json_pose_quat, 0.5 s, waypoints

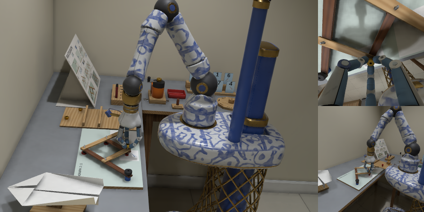R 357 126 62, 0 0 -100, -77 -63 0, 13, tips 0 -15 146, 13 6 146, -13 7 146. Base. Camera 420 1538 862, -11 -91 -40, -99 7 10
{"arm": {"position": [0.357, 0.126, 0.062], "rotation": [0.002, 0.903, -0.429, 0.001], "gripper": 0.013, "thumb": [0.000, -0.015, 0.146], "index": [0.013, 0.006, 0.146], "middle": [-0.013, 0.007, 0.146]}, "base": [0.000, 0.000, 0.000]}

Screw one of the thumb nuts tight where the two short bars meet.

{"arm": {"position": [0.358, 0.126, 0.057], "rotation": [0.002, 0.882, -0.472, 0.001], "gripper": 0.001, "thumb": [0.000, -0.005, 0.141], "index": [-0.001, 0.000, 0.139], "middle": [0.000, -0.002, 0.138]}}
